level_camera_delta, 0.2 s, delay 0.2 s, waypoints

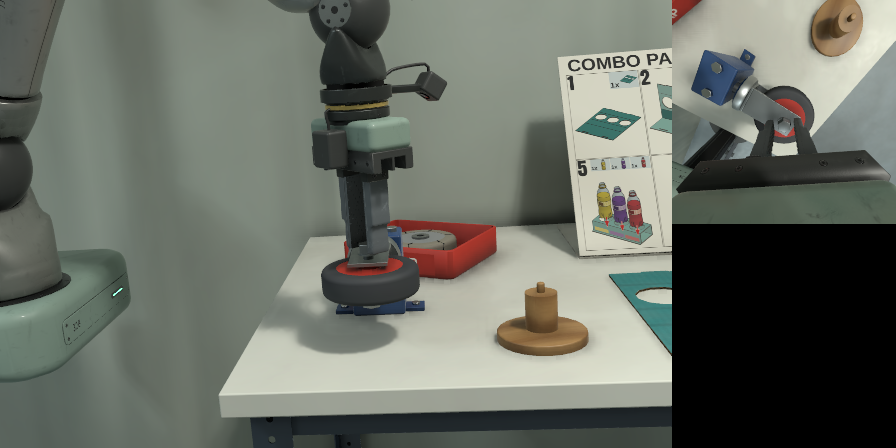R 16 188 778, 0 100 0, 53 0 -85, 28. Camera 304, -2 22 98, 100 8 0

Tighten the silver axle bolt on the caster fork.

R500499500500423500500
